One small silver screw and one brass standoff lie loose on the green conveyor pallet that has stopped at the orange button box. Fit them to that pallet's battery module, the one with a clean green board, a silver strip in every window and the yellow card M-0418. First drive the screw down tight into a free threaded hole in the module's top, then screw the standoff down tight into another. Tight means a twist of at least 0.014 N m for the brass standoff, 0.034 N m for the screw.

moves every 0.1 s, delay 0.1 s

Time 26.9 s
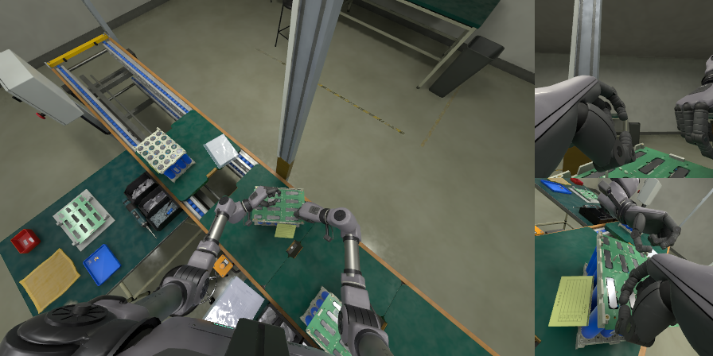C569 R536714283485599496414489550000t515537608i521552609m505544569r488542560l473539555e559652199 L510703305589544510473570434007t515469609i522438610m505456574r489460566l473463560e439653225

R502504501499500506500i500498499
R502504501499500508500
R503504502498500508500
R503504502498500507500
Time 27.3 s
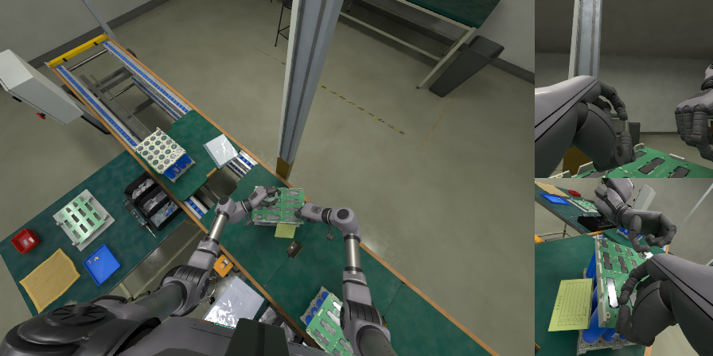C569 R537716283476597494416482551000t515538608i521552609m505544569r488542560l473539555e561652202 L510702305589544510473570434007t515469609i522438610m505456574r489460566l473463560e439653225

R502503501499500505500
R501503500499500503500
R499503500 L500500500
R499503500500500501500
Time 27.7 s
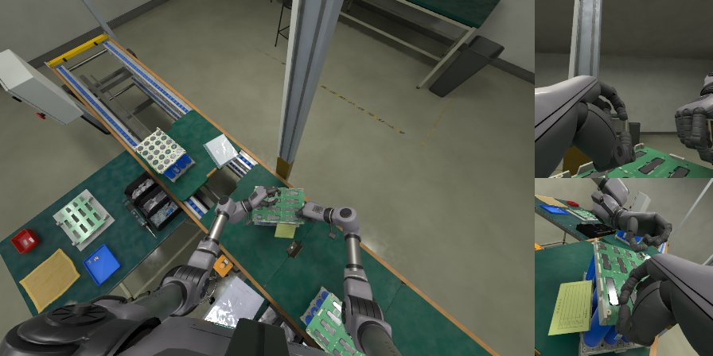C569 R537717284470595493417478551000t515538608i521552609m505544569r488542560l473539555e562651205 L510703305589544510473570434007t515469609i522438610m505456574r489460566l473463560e439653225

R498504499
hold
hold
hold
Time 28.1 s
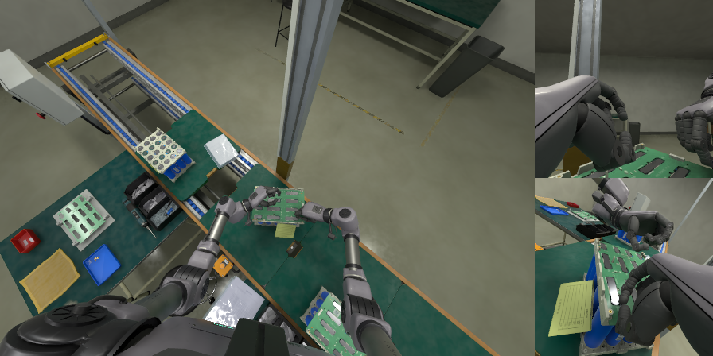C569 R537718284470595493417477551000t515538608i521552609m505544569r488542560l473539555e562651206 L510702305589544510473570434007t515469609i522438610m505456574r489460566l473463560e439653225

hold
R501500500
R501501499
hold
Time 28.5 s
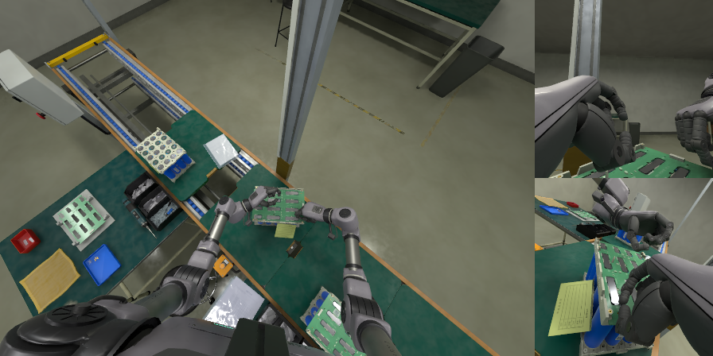C569 R537718284470595493417477551000t515538608i521552609m505544569r488542560l473539555e562651205 L510702305589544510473570434007t515469609i522438610m505456574r489460566l473463560e439653225

hold
hold
hold
R501501499
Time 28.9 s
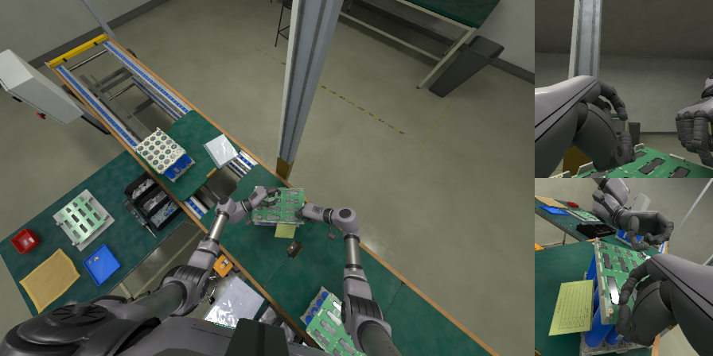C569 R537718283470595493417477551000t515538608i521552609m505544569r488542560l473539555e562651205 L510702305589544510473570434007t515469609i522438610m505456574r489460566l473463560e439653225

hold
R500501499
hold
R500502500
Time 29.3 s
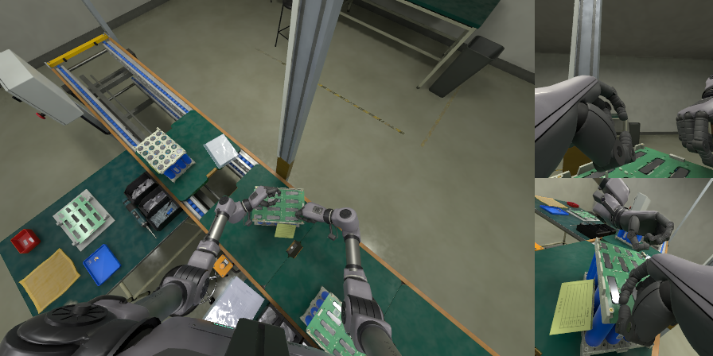C569 R537719283470595493417477551000t515538608i521552609m505544569r488542560l473539555e562651205 L510702305589544510473570434007t515469609i522438610m505456574r489460566l473463560e439653225

R500502500t502502499
hold
hold
hold
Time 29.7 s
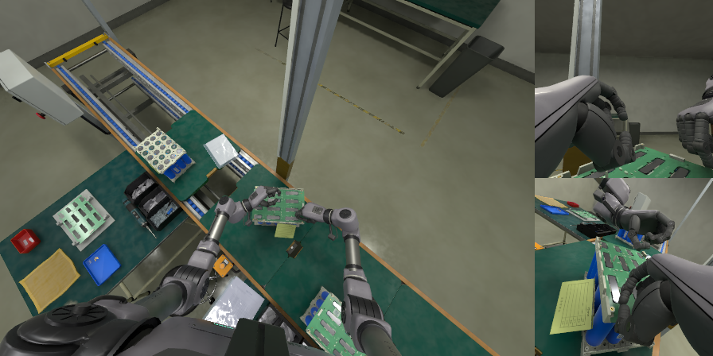C569 R537719283470595493417477551000t516538608i521552609m505544569r488542560l473539555e562651205 L510702305589544510473570434007t515469609i522438610m505456574r489460566l473463560e439653225

R500500500499500501500
R500500500498500502500
R500500501498500503500
R500500501498500504500
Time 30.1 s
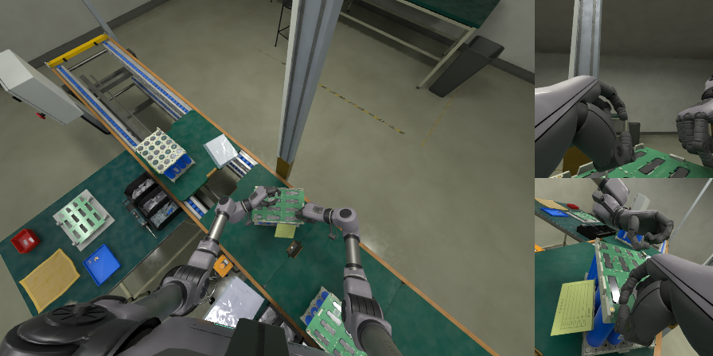C569 R537719283468594491417477551000t516538608i521552609m505544569r488542560l473539555e562651206 L510702305589544510473570434007t515469609i522438610m505456574r489460566l473463560e439653225

R501501501498500504500
R501501501498500503500
hold
hold
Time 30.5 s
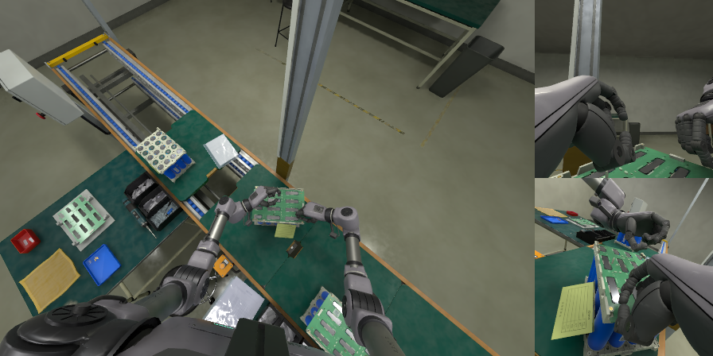C569 R537719283464592489418474552000t516538608i521552609m505544569r488542560l473539555e563651209 L510702305589544510473570434007t515469609i522438610m505456574r489460566l473463560e439653225

hold
hold
hold
hold
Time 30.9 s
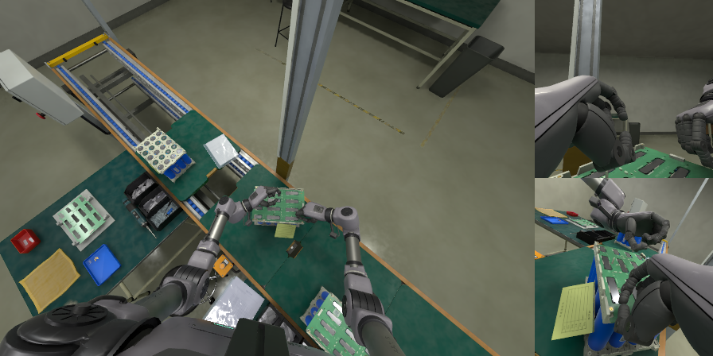C569 R537719283463592488418474552000t516538608i521552609m505544569r488542560l473539555e563651209 L510702305589544510473570434007t515469609i522438610m505456574r489460566l473463560e439653225

hold
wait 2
R500499500
hold
hold
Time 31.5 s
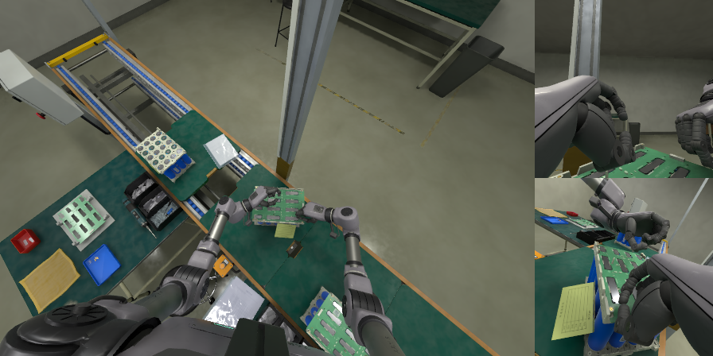C569 R537719283463592489418474552000t516538608i521552609m505544569r488542560l473539555e563651209 L510702305589544510473570434007t515469609i522438610m505456574r489460566l473463560e439653225

Rt499502500i500497498
hold
hold
hold
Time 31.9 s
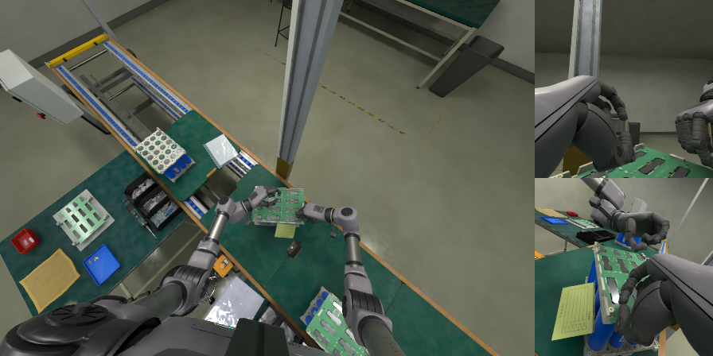C569 R537719283463592488418474552000t515538608i521552609m505544569r488542560l473539555e563651209 L510702305589544510473570434007t515469609i522438610m505456574r489460566l473463560e439653225

hold
hold
R500501500
hold
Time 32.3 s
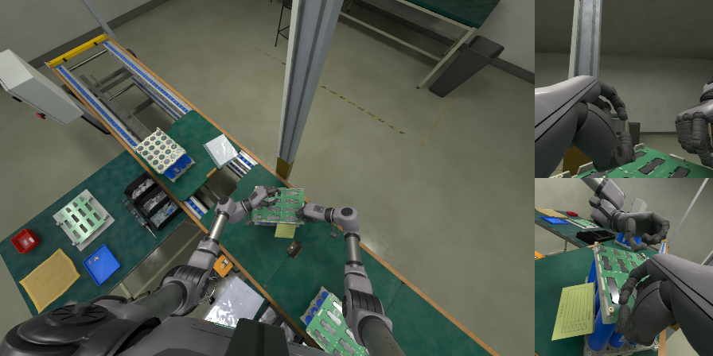C569 R537719283464592488418474552000t515538609i521552609m505544569r488542560l473539555e563651209 L510702305589544510473570434007t515469609i522438610m505456574r489460566l473463560e439653225

R499501500
R499501500
R500501500
R500501500t501502499i500499500
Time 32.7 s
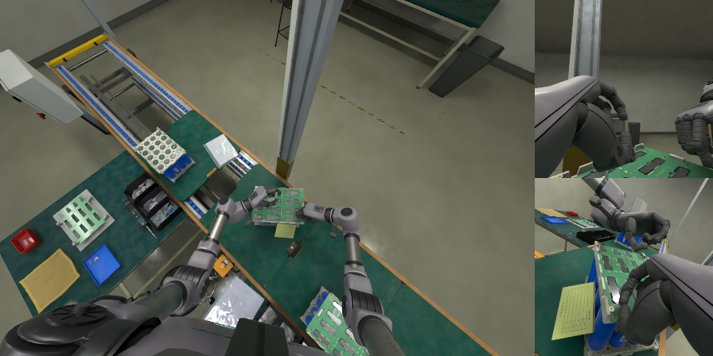C569 R537719283464592489418474552000t515539608i521550608m505544569r488542560l473539555e563651209 L510702305589544510473570434007t515469609i522438610m505456574r489460566l473463560e439653225

hold
hold
R499497500500498500500
R499495500501496499500t501500500i500502501m500500501r500499501l500499501
